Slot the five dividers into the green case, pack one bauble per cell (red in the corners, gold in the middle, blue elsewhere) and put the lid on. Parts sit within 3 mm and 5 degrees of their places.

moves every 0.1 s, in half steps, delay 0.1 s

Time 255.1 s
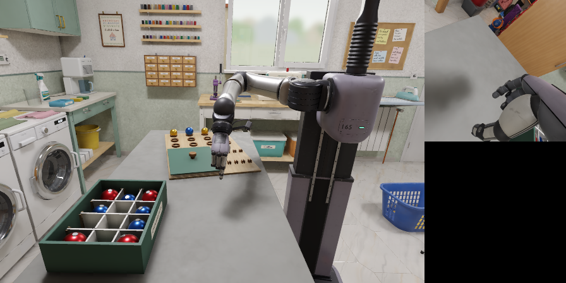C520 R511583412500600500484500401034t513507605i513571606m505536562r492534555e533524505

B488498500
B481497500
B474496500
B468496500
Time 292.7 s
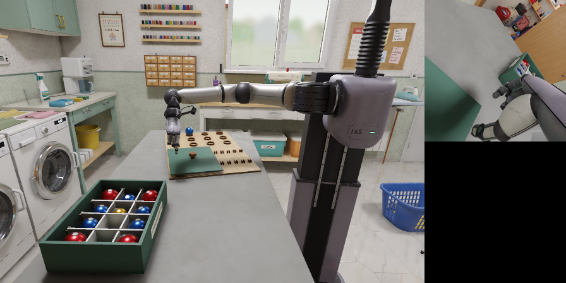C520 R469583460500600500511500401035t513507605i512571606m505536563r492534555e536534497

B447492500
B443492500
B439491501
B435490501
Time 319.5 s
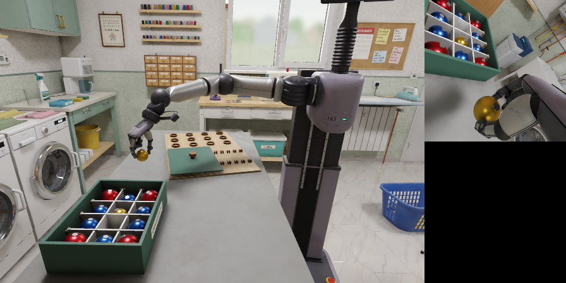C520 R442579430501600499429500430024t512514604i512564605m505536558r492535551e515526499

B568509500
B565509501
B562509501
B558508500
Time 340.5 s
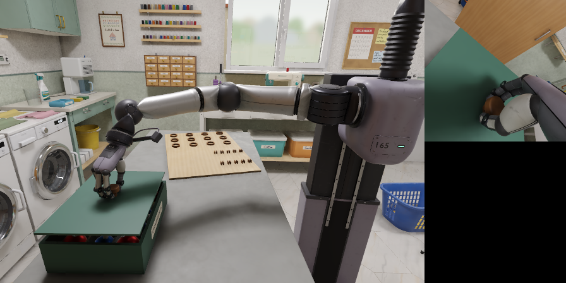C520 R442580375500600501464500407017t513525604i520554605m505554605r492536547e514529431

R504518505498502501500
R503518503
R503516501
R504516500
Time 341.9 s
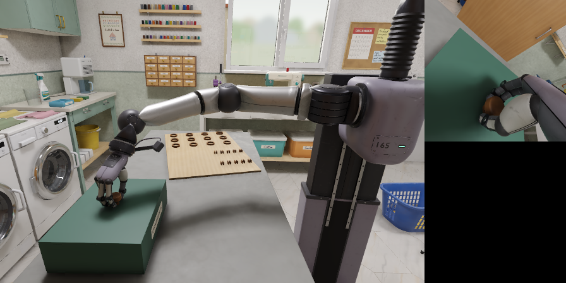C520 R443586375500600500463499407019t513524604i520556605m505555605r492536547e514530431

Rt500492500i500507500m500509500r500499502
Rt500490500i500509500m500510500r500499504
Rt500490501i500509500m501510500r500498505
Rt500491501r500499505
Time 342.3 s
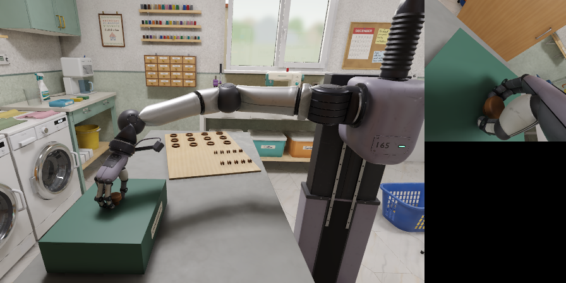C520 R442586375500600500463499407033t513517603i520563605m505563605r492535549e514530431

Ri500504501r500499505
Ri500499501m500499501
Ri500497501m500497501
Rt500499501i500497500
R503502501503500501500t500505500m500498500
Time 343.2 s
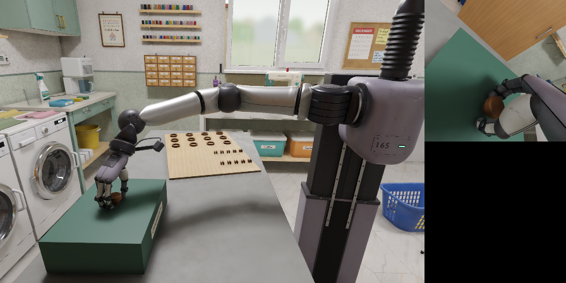C520 R442586376499600500463500407031t513520604i519562605m505563605r492534554e514530431

R504492499i500497500r500500498
R502480499t500500501m500500501r500500498
R502470499r500501498
R504460499t500500501i501500500
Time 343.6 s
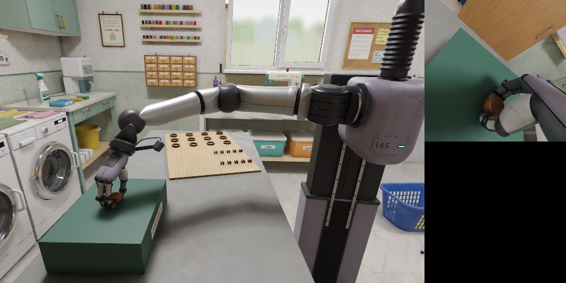C520 R443585376499600500463500407023t513523604i519559605m505559605r492534551e514530431

R506446500t499500500r500501501
R513430499
R530414501t500500499i500501500m501499499r500500502
R555406505t500501500i500499501r500499502
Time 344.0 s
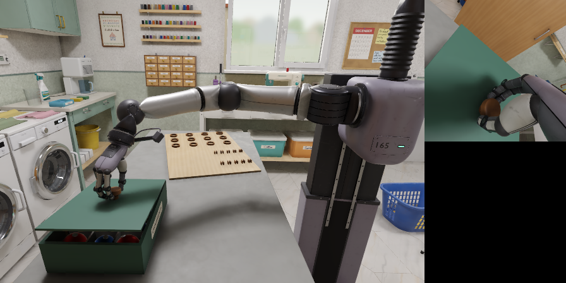C520 R443578375499600500463500407027t513521605i520560605m505561605r492535551e515528433

R585416509t500493500i500504500m500504500r500499504
R602430510
R583456509
R551476504
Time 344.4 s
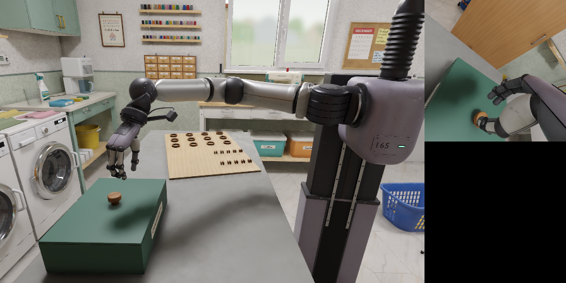C520 R454564377499600500463500407032t512517604i520562605m505562605r492534554e520525444

hold
hold
hold
hold
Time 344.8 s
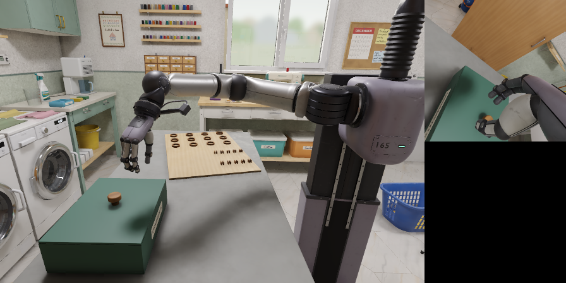C520 R460562377499600501463500407036t512515604i520563605m505563605r492534555e522523448

hold
hold
hold
hold
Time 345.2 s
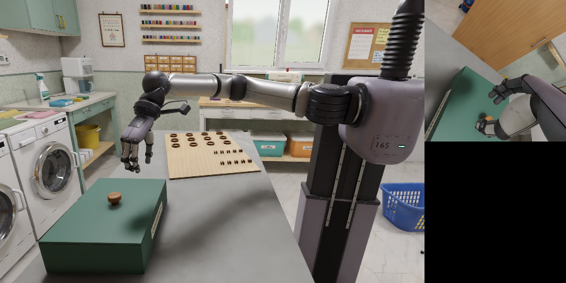C520 R460561377499600500463500407036t512515604i520563605m505563605r492534555e522523448

hold
hold
hold
hold
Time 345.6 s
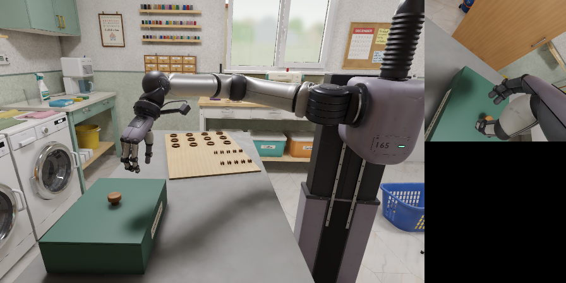C520 R460562377499600500463500407036t512515604i520563605m505563605r492534555e522523448

hold
hold
hold
hold
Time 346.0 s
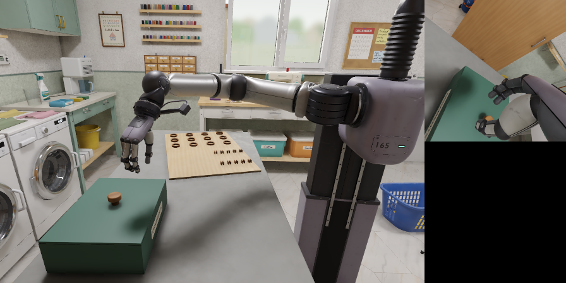C520 R460562377499600500463500407036t512515604i520563605m505563605r492534555e522523448

done
